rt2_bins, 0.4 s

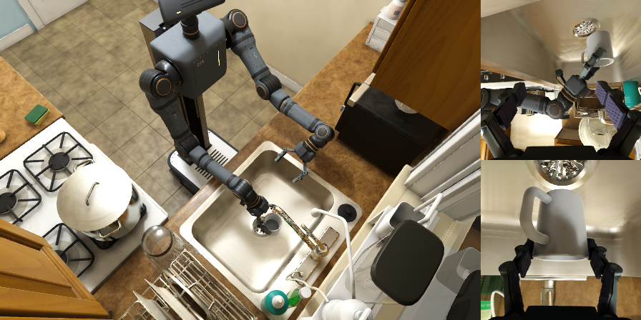R 691 -229 865, 68 10 -72, -14 99 0, 77. L 601 -54 973, -19 -76 -62, 97 -24 -1, 106. Camera 826 -609 2156, -30 35 -89, 75 66 1

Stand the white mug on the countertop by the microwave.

0 115 141 139 128 126 166 93 128 128 128 128 128 128 0
